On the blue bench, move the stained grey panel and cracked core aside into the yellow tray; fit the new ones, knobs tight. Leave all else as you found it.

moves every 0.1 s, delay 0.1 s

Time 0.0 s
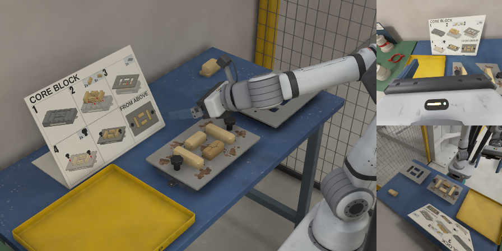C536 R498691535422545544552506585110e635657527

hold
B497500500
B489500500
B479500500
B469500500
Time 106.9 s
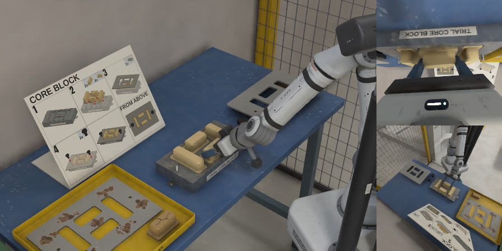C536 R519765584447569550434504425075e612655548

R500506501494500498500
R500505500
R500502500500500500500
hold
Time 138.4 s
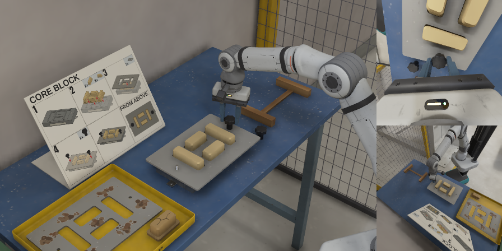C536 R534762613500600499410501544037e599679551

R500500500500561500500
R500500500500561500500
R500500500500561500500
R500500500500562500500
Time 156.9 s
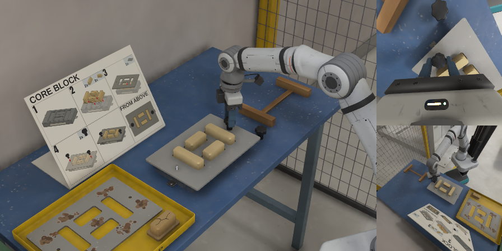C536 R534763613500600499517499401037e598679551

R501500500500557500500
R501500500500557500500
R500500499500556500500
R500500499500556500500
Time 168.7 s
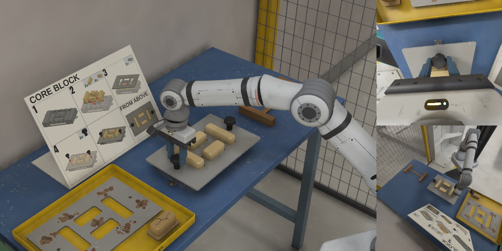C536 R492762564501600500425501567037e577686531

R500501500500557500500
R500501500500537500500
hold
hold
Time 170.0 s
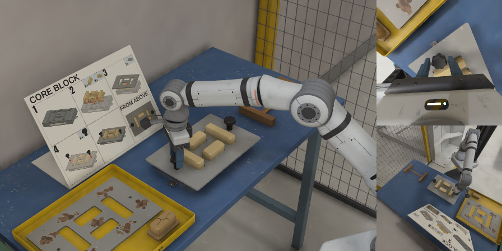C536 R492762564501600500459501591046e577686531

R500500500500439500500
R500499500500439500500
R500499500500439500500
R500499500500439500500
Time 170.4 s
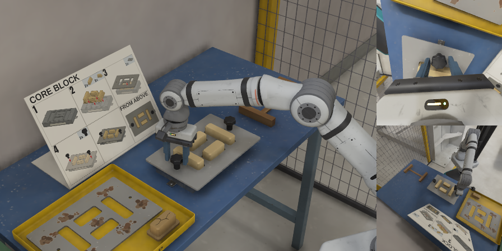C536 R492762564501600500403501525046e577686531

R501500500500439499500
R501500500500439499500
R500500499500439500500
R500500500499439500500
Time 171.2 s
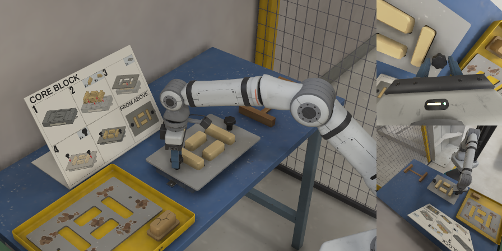C536 R492762564501600499497499400046e577686531

R500500500500439500500
R500500500500438500500
R500500500500438500500
R500500500500439500500
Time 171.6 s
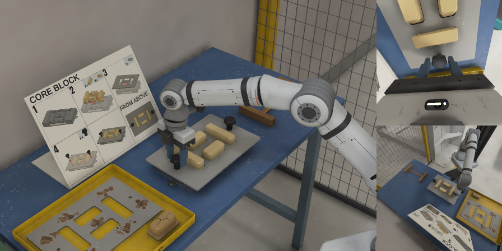C536 R492762564501600499577499436046e577686531

R500499500500439500500
R500499500500439500500
R500500500500439501500
R500500500500439501500
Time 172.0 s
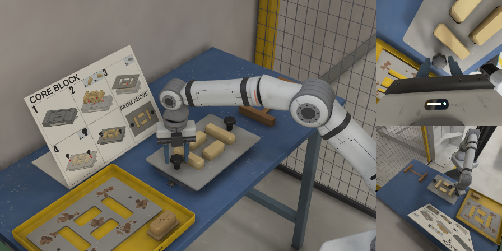C536 R492762564501600499598499519046e577687531

R501499500500452500500
R500500500500476500500
R500500500
hold
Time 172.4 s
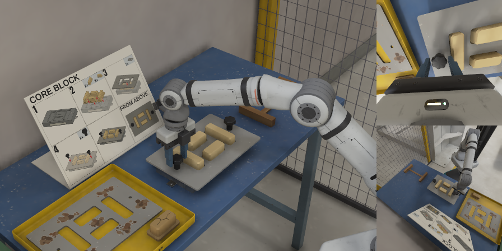C536 R492762564501600499573500568046e577686531

hold
R500500500500500500460
R500500500500500500460
R500500500500500500460
R500500500500500500460
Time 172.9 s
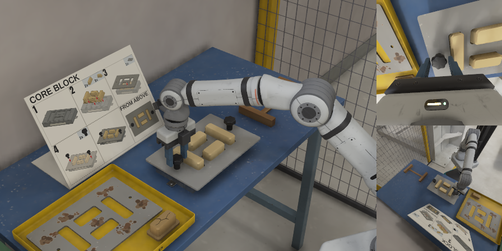C536 R492762564501600499573500568042e577686531

hold
hold
R500500500500514500500
R500500500500537500500
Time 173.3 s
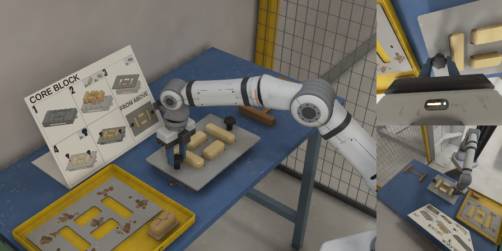C536 R492762564501600499574500568037e577686531

R500500500500554500500
R500500500500560500500
R500500500500562500500
R500500500500562500500
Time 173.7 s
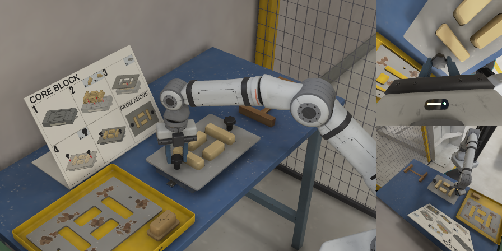C536 R492762564501600499600499506037e577686531

R500500500500561500500
R500500500500561500500
R500500500500561500500
R500500500500561500500
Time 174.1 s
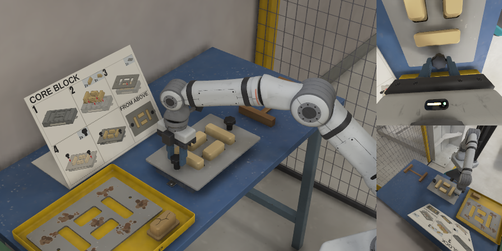C536 R492762564501600499567499426037e577686531

R500500500500561500500
R500500500500561500500
R500500500500561500500
R500500500500562500500
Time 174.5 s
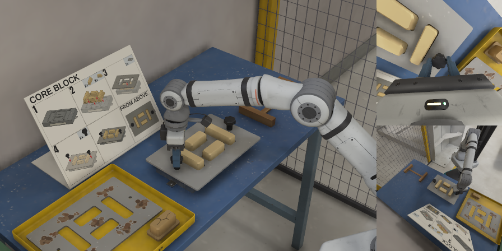C536 R492762564501600500484500401037e577686531

R500500500500562500500
R500500500500561500500
R500500500500561500500
R500500500500561500500
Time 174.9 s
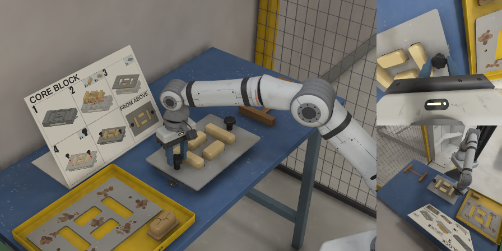C536 R492762564501600500413501451037e577686531

R500500500500561500500
R500500500500561500500
R500500500500562500500
R500500500500562500500
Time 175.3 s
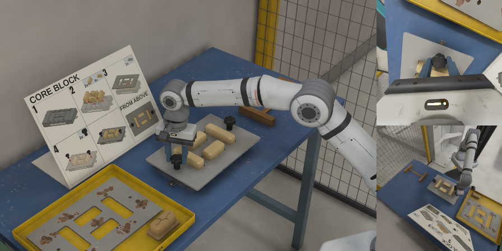C536 R492762564501600499407501538037e577686531

R500500500500561500500
R500500500500561500500
R500500500500548500500
R501500500500524500500
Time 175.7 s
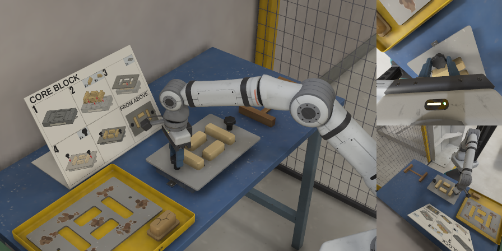C536 R492762564501600499472501596037e577686531

hold
hold
R500500500500500500510
R500500500500500500509
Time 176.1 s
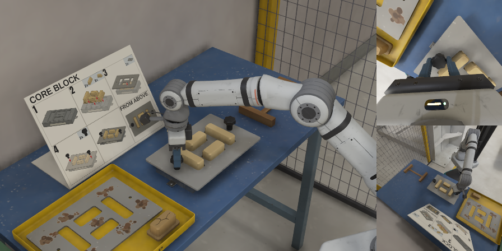C536 R492762564501600499493501600037e577686531

hold
hold
R501499500500496500500
R501499500500475500500
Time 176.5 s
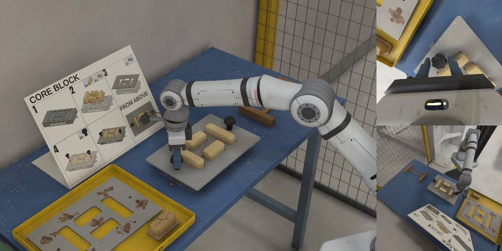C536 R492762564501600499493501600046e577686531

R500500500500452500500
R500500500500441500500
R500500500500439500500
R500499500500439500500
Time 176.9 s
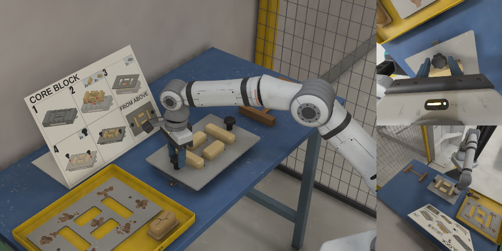C536 R492762564501600499440501580046e577686531

R500500500500439500500
R500500500500439500500
R500500500500439500500
R500500500500439500500
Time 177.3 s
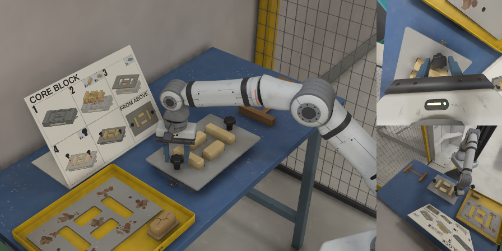C536 R492762564501600500400501503046e577686531

R500500500500439500500
R500499500500439500500
R500499500500439500500
R500500499500439500500
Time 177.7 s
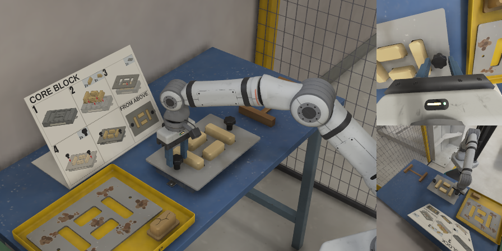C536 R492762564501600500435500424046e577686531

R501500499500439500500
R500500500500439500500
R500500500500439500500
R500500500500439500500
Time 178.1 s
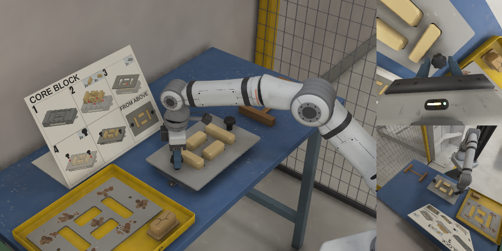C536 R492762564500600499519499402046e577686531

R500499500501438500500
R500499500501438500500
R500500500500439500500
R500500500500439500500
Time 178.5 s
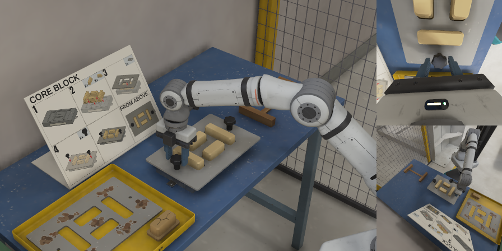C536 R492762564501600500583499445046e577686531

R500500500500439500500
R500500500500439500500
R500500500500443500500
R501500500500464500500
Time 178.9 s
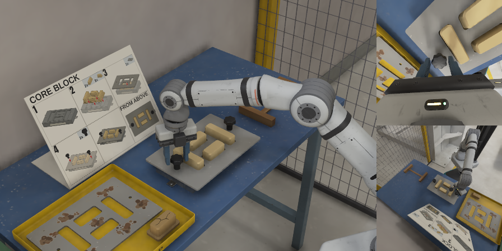C536 R492762564501600499591499541046e577686531

R501499500500486500500
R500499500
hold
R500500500500501500460
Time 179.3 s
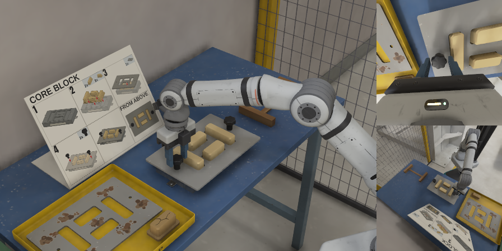C536 R492762564501600499573500568046e577686531

R500500500500501500460
R500500500500500500460
R500500500500500500460
hold
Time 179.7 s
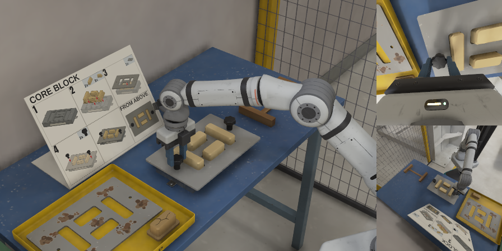C536 R492762564501600499574500567038e577686531

hold
R500500500500504500500
R500500500500525500500
R500500500500547500500
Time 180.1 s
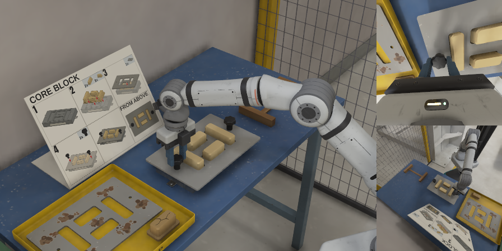C536 R492762564501600499575500566037e577686531

R500500500500559500500
R500500500500561500500
R500500500500561500500
R500500500500561500500
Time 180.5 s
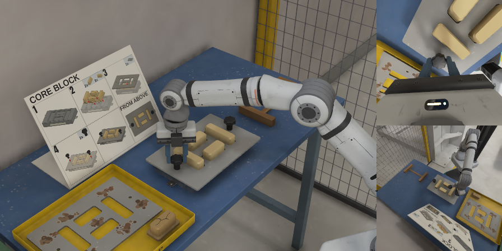C536 R492762564501600499600499494037e577686531

R500500500500561500500
R500500500500561500500
R500500500500561500500
R500500500500562500500
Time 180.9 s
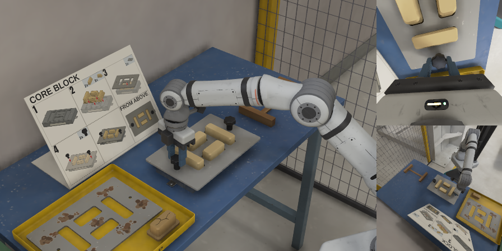C536 R492762564501600499558499419037e577686531

R500500500500562500500
R500500500500561500500
R500500500500561500500
R500500500500561500500
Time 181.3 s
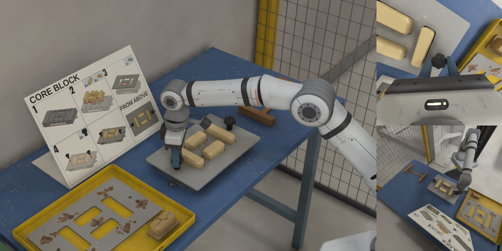C536 R492762564501600499472500404037e577686531

R500500500500561500500
R500500500500561500500
R500500500500561500500
R500500500500562500500
